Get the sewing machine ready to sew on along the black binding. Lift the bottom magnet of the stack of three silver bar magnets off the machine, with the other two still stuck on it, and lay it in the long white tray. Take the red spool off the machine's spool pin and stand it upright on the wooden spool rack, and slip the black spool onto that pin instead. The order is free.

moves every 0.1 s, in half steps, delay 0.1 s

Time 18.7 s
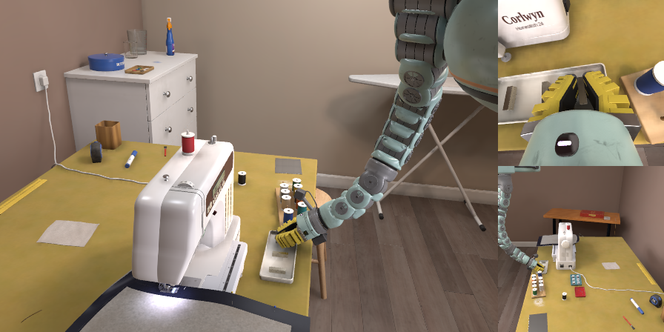C524 R530654484419557515518500598007e593589484

hold
hold
hold
hold
R499490499
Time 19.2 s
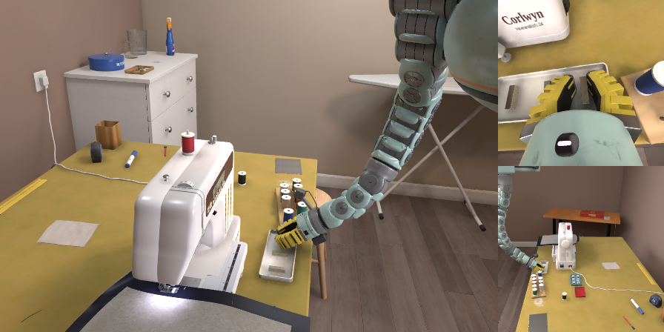C524 R530654484419557515518499598018e593589484

R499476499
R494456503499498501500
R494446505500494500500
R497460506
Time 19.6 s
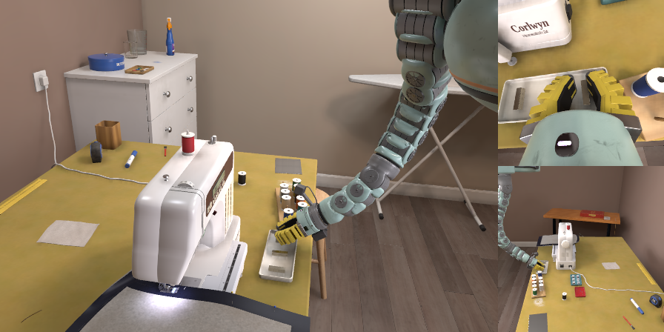C524 R530649484419557514517500598018e596587485

hold
R497500500
R500500500
hold
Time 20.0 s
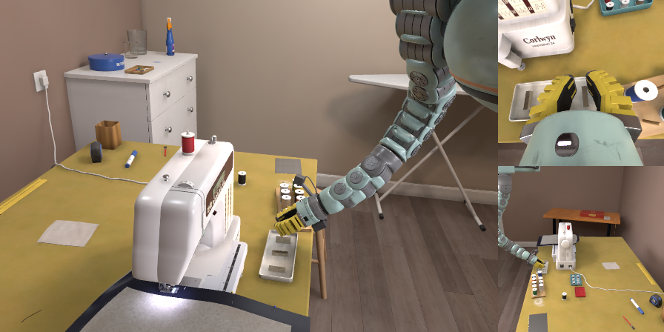C524 R529644485419558513515500599018e599584486

Re510504485
Re512506475
R499500501e512506475
Re506504480
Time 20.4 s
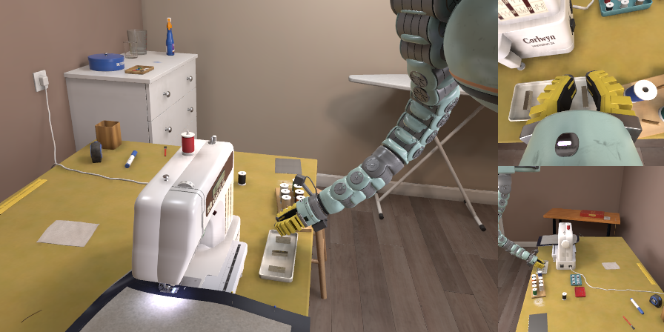C524 R530644484419558513516500599018e600585484

hold
R501500501e506502483
R501498501500500500525e506504483
R497490506500498500500e506498495
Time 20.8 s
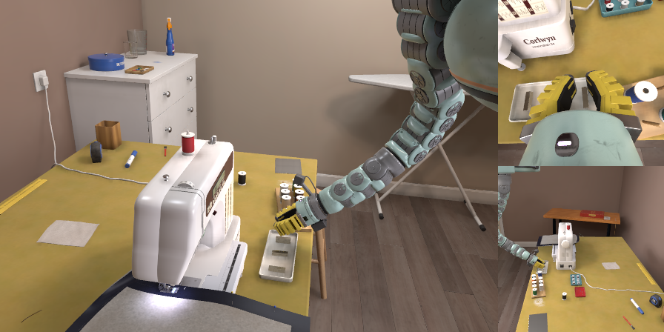C524 R529644484419557512515500599018e601586480

R493474510500492500500
R485452517500482500500
R480434519499478501500
R475428520499478499500e496452542
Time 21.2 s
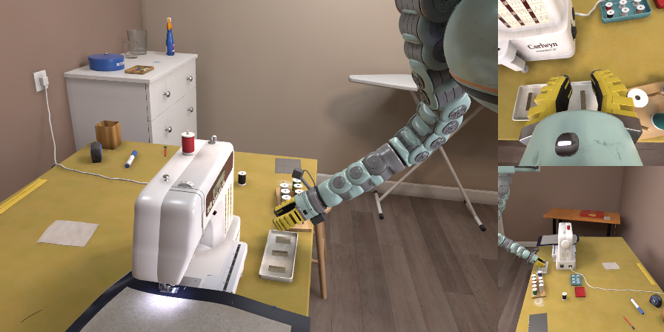C524 R528639486419557508510500600036e603583481

R474428516499484499500e492456527
R474430516500488497500e488460519
R473420515500486494500e485450522
R471410516500484492500e480454519
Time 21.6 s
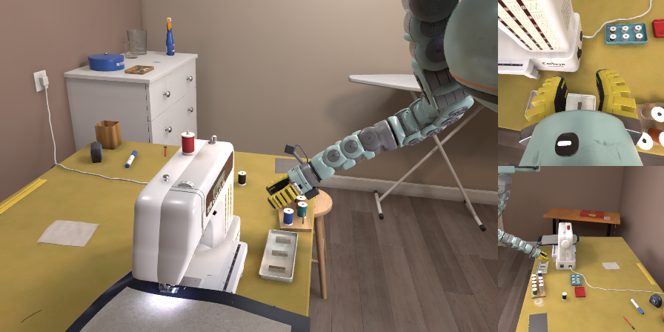C524 R523624490419559498497501600044e601574487

R466400513500484492500e474466511
R464398512499482493500e469480510
R463396510502482493500e460478524
R462394506502482493500
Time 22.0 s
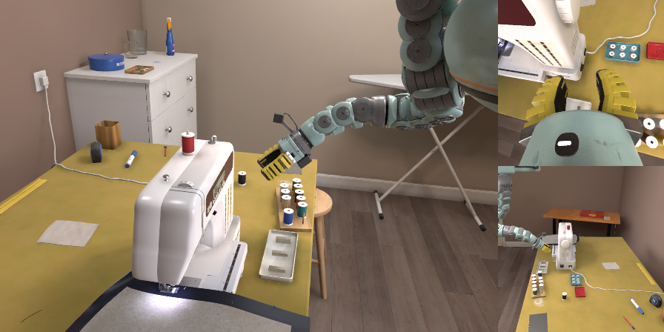C524 R517605492424564489487501599044e597567490

R459396497502482493500
R454398489502480493500
R446406477502482493500
R439414464502482493500
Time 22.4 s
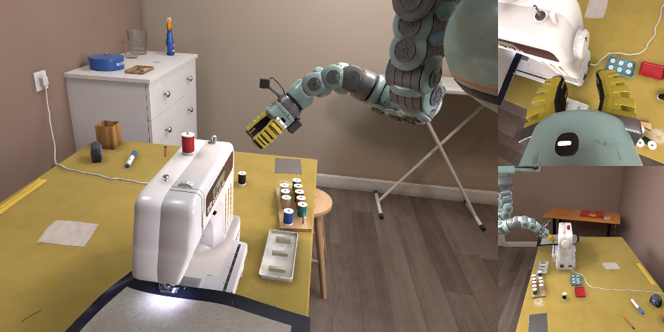C524 R509585492430568481475500597044e586559499

R434428447500486494500
R433440437502488496500
R433456426502490496500
R436466420503492494500
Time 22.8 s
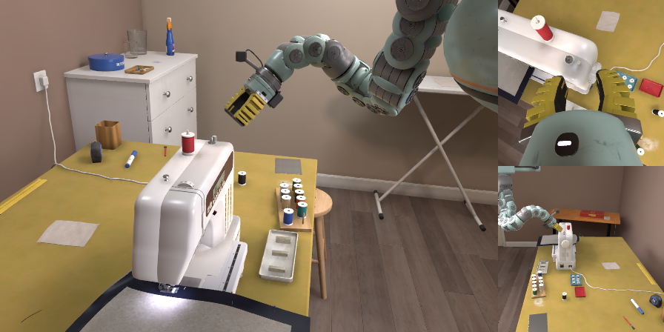C524 R496569482435572475465501594044e566550504

R440474419503494494500
R448478428502494496500
R463488447
R476492465501498499500
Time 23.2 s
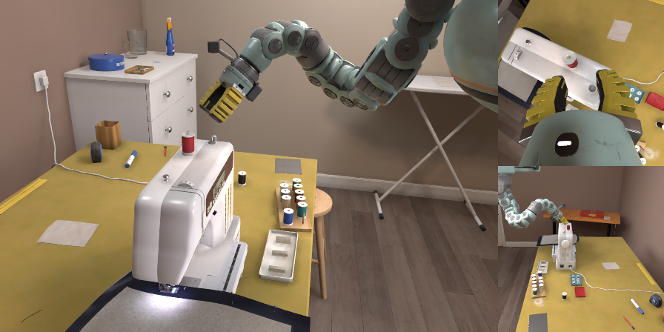C524 R484564466440575473460501591044e547544497

R488496484
hold
hold
hold
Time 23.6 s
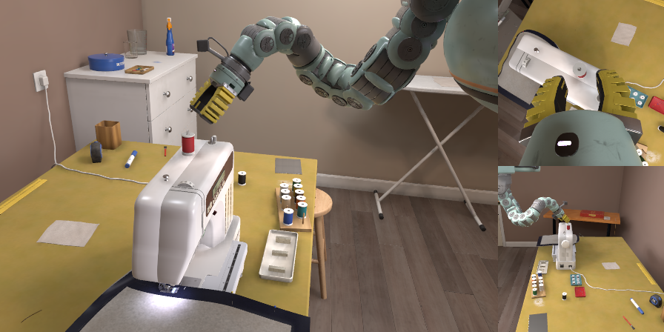C524 R481563461440576473459500591044e543543494

hold
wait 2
R490504495500500500495
R478510488
R464518479
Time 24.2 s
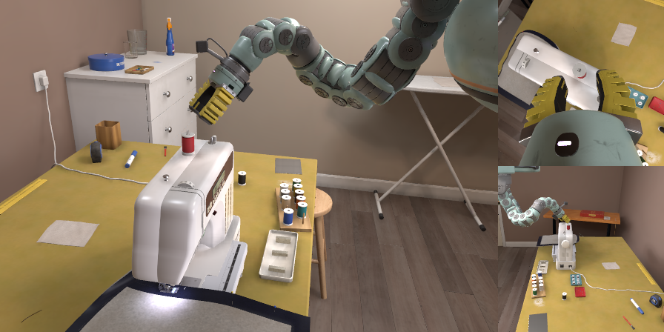C524 R480563461440576473459500591044e542543494

R458526476500498500500
R465532481
R481536488
R490534495
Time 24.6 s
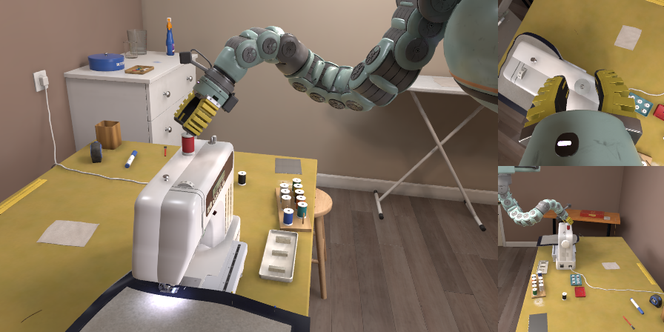C524 R472569457441576472458500591041e537545488

R496528498
R500516500
hold
hold
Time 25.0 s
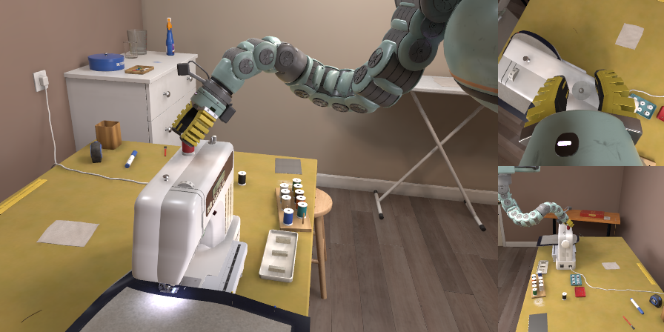C524 R472574456441576473458500591041e538548486

R500500500500500500477
hold
hold
hold
hold
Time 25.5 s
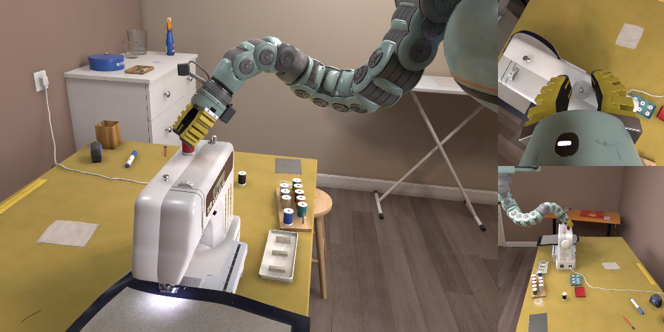C524 R472574456441576473458500591028e538548486

hold
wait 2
R500502500500500500492
hold
hold
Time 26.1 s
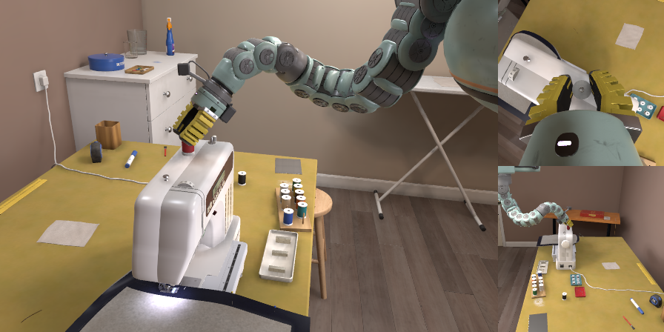C524 R472574456441576472458500591025e538548486

hold
hold
R500502500500500500504
hold
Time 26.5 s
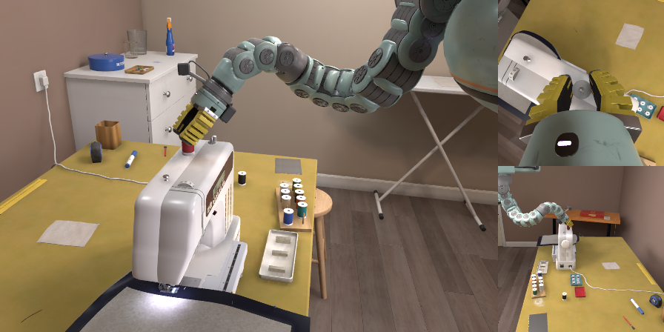C524 R472574456441576472458500591025e538548486

hold
R499488499
R499474499
R499458501
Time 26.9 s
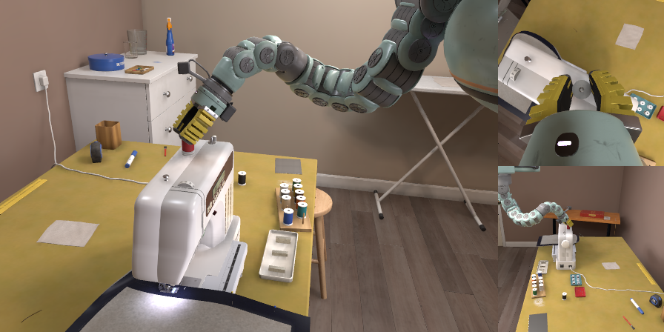C524 R472572456441576472458500591025e538548486

R500448503
R500440500
R500442500500502500500
R507458513500504500500
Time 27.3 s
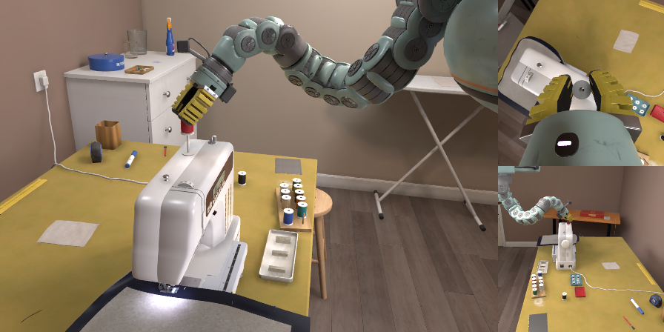C524 R472561456440575472458500591025e535542487

R513472529500506500500e508488520
R525492553500512500500
R535508572500518500500
R544520588500524500500
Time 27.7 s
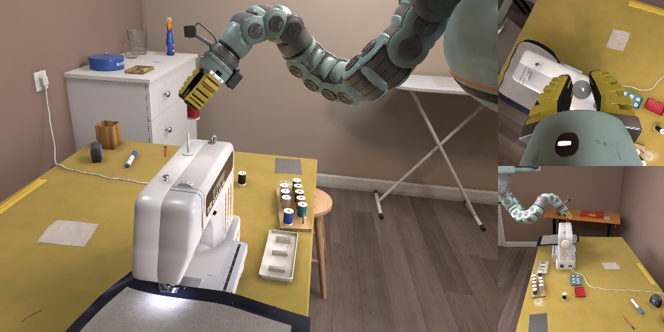C524 R475556464438575477464500593025e536538492

R549522594499526499500
R551524595499528499500
R551526595499528499500e572514536
R554530592500528500500e567522528
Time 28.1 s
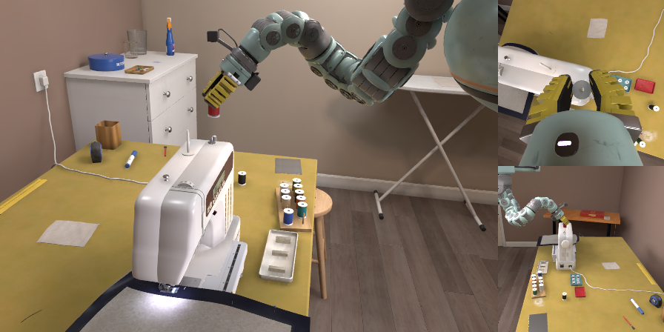C524 R485561483435575488483500599025e551539502

R555530591501530499500e567528519
R558532588501530499500e567526513
R560534587499530499500
R562536584499530499500
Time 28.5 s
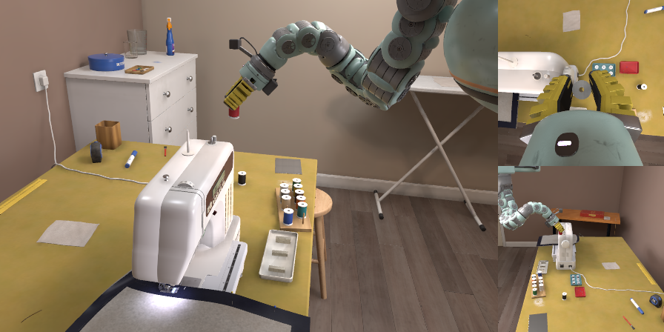C524 R496567502435576502504500600025e565545507

R564534580500530500500e564528498
R568536576500530500500e563532491
R574538573499532499500e564524489
R576534572500532500500e564516486
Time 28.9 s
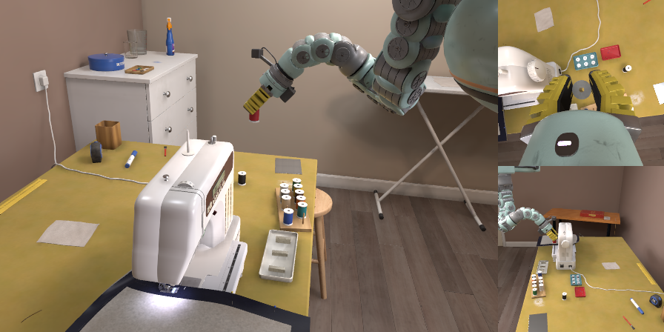C524 R510575519437576516525501597025e579550507

R581534566500534500500e561520481
R586532559500534500500e557526473
R589530554497536500500e556522472
R591526544499534501500
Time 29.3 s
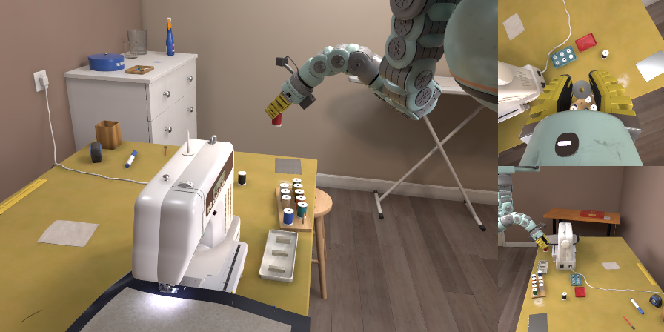C524 R527582532442576530548502588025e592554504

R589522537500534500500
R578516525501532499500e541512464
R562510519504530499500e521522464
R544508511504522499500e512518472
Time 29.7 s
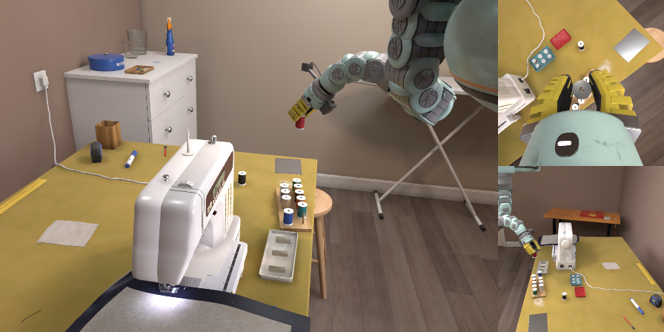C524 R544586540451576543567502574025e603556498

R531506507501514499500e510508482
R515502505
R504500502500502500500
hold
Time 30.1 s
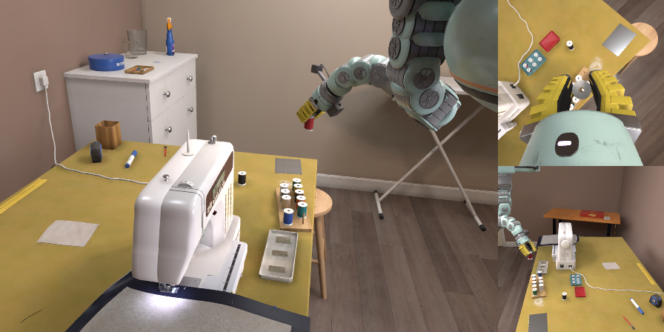C524 R549587541455576548573500568025e605559493

hold
R500502500
R500510500e500510500
R500524500e500524500
R500536500e500538500
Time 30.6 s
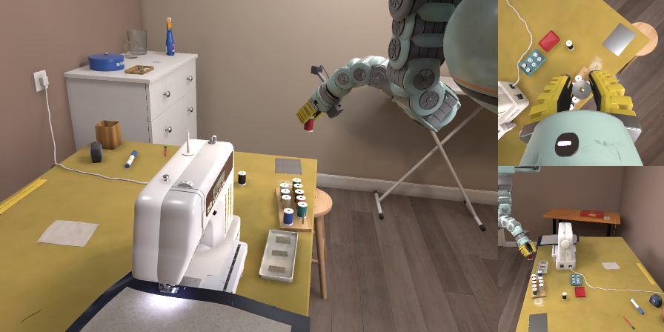C524 R549588541456576548574500568025e605559493

R500546500e501544499
R500554500e500548497
R500552500e500546497
R500544500e501542499
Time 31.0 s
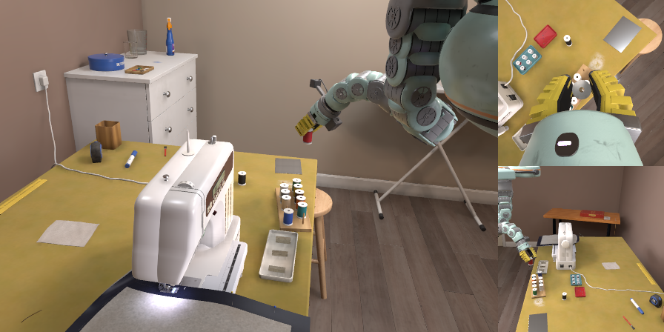C524 R549598541456576548574500568025e605568493

R500540500e500542500
R500542500e500542500
R500540500e500542500
R500542500e500542500
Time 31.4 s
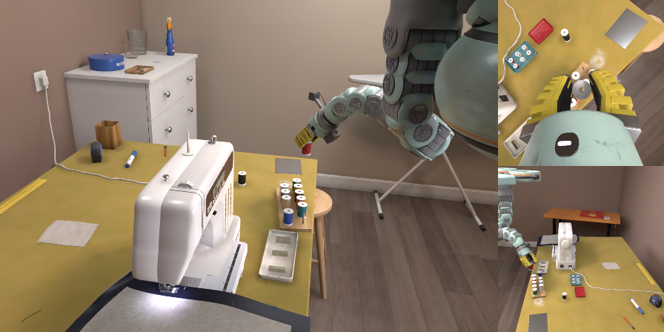C524 R549607541456576548574500568025e605577493

R500542500e500542500
R500542500e500542500
R500540500e500542500
R500542500e500542500
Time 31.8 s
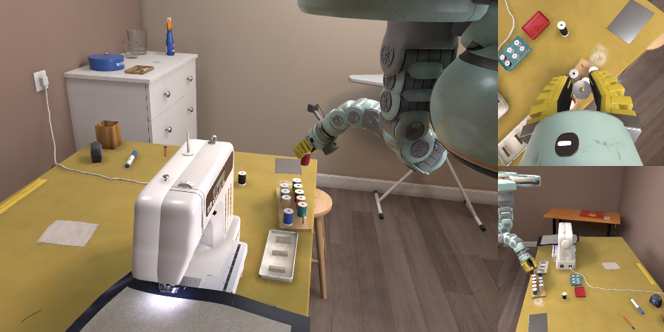C524 R549616541456576548574500568025e605586493

R500542500e500542500
R500542500e500542500
R500540500e500542500
R500536500e500540503
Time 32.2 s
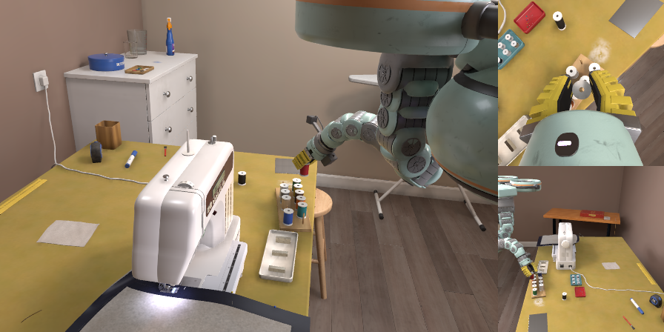C524 R549625541456576548574500568025e605594493

R500524500e501534504
R500512503
hold
hold
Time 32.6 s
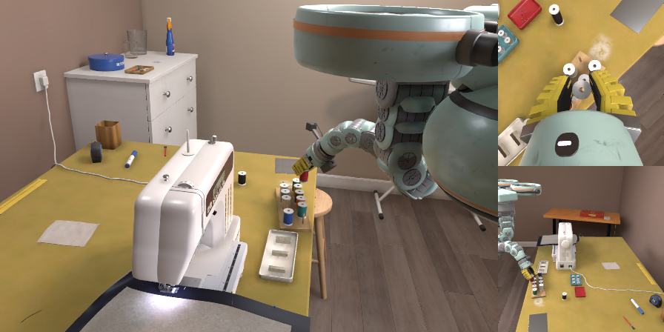C524 R549629541455575548574500568025e605601494

R500502497
hold
hold
R493502507
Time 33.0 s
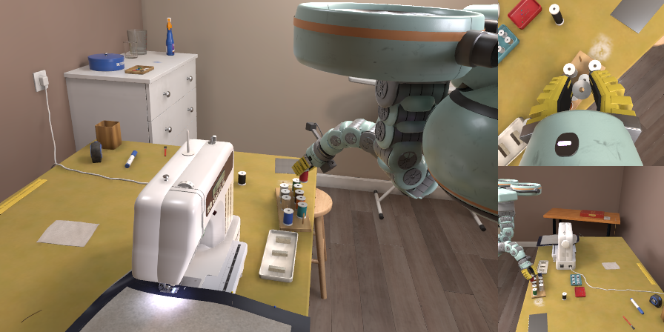C524 R549629541456576548574500568025e605601494

R487502515
R475504526
R465506539
R458508545501502501500
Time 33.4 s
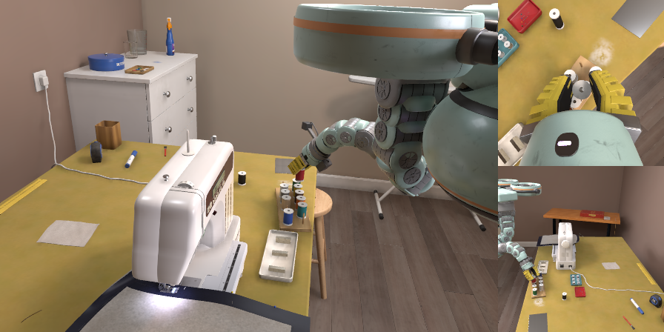C524 R546630545456576548573500568025e603601497

R456508547
R463508540
R471510530
R484516518
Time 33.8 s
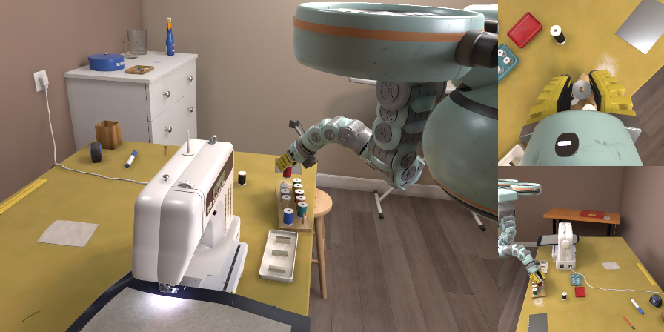C524 R537631554455575549574501567025e594601504

R493518507
R499514501
hold
hold
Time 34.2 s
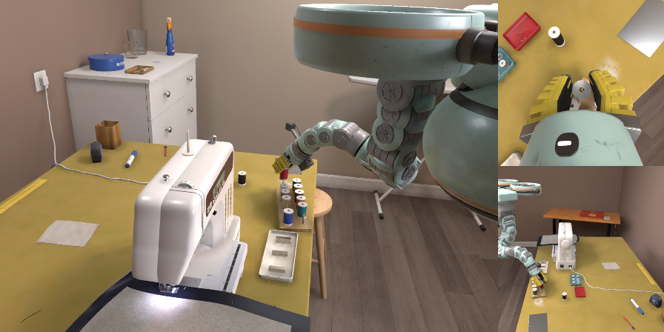C524 R536634555456575549574500567025e591602505

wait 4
R500502500
R500506500
R500510500
R500510500
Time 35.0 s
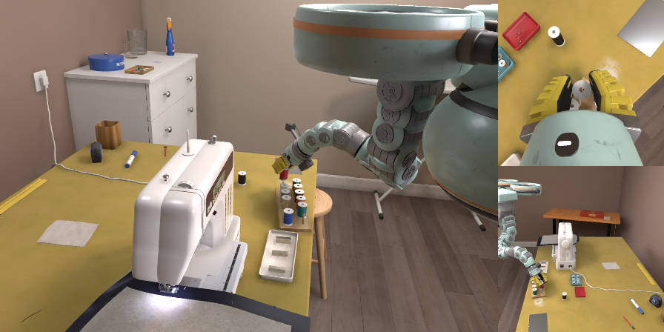C524 R536635555456575549574500567025e591602505

R499510499
R499510499
R500510500
R500510500
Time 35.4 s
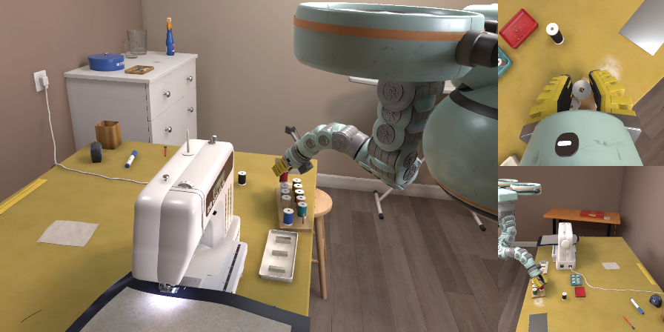C524 R536637555456575549574500567025e591603505

R500510500
R499510501
R499510501
R500510500
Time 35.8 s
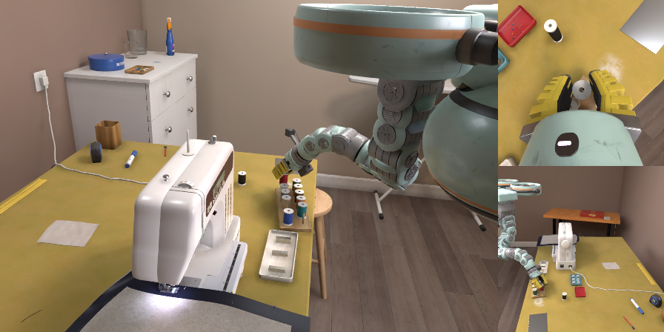C524 R536639555456575549574500567025e591604504

R501512499
R501512499
R500510500
R500510500
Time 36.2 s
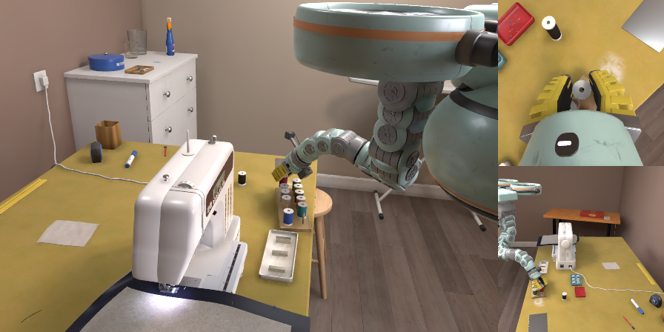C524 R536642555456575549574500567025e590605504

R500510500
R500510500
R500510500
R500512500
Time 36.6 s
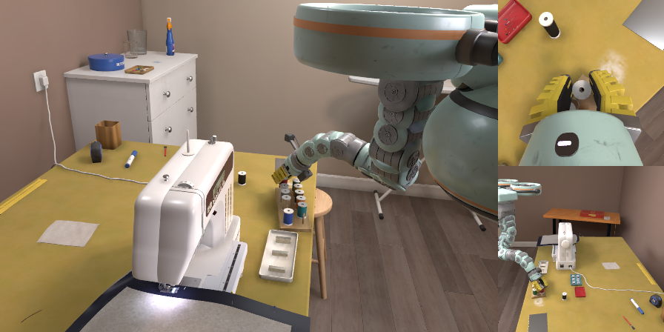C524 R536644555456575549574500567025e590606503

R500510500
hold
hold
hold
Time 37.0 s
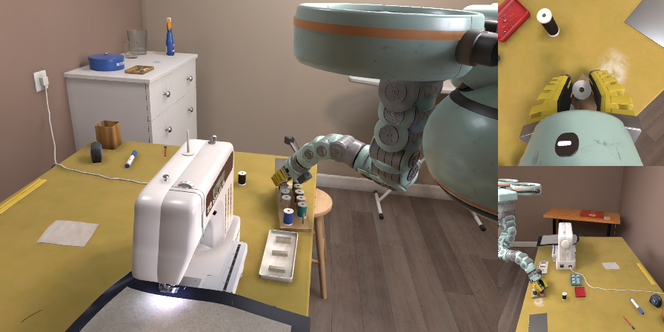C524 R536645555456575549574500567025e590607503

R500500500500502500511
hold
hold
hold
hold
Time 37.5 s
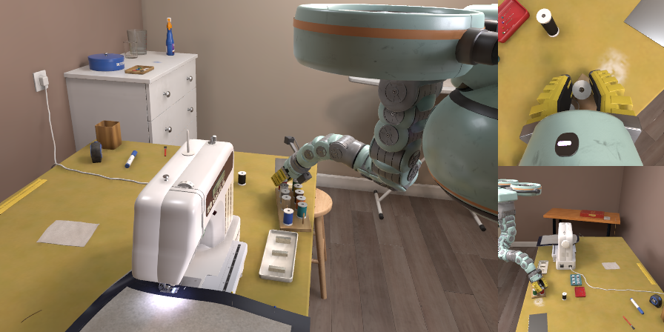C524 R535645555456575549575500567028e590607503

hold
hold
hold
R501488499e500500500
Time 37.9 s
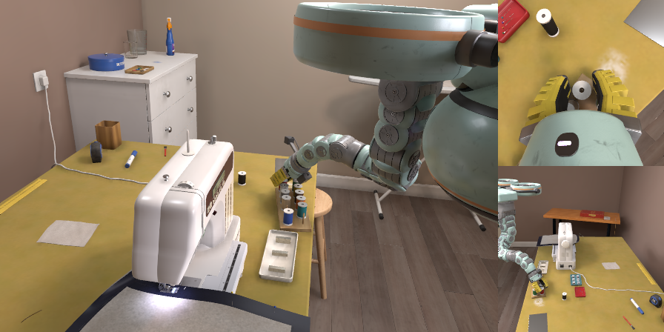C524 R536645555456575549575500567035e590607503

R501474499e501494501
R500458500
R494450500500498500508
R480458511
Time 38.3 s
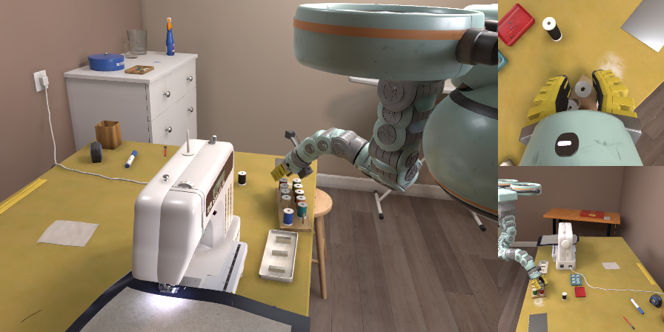C524 R536639555456575549575500567035e590606503

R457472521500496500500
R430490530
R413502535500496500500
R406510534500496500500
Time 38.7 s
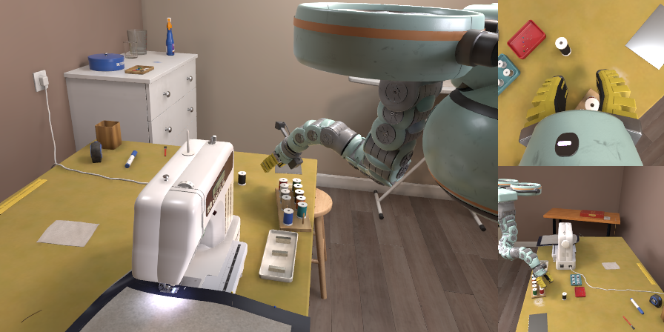C524 R525635560455575548573500568044e583603508

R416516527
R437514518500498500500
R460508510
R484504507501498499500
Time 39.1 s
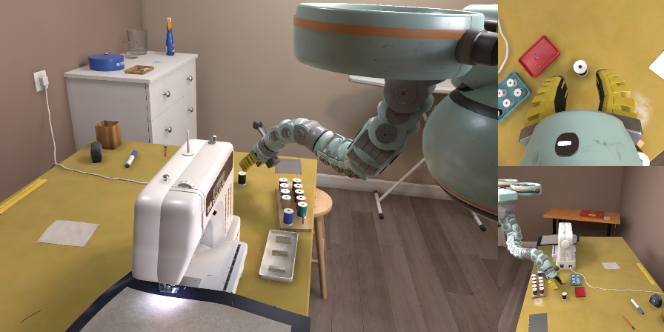C524 R510637565454575547571501570044e564602511

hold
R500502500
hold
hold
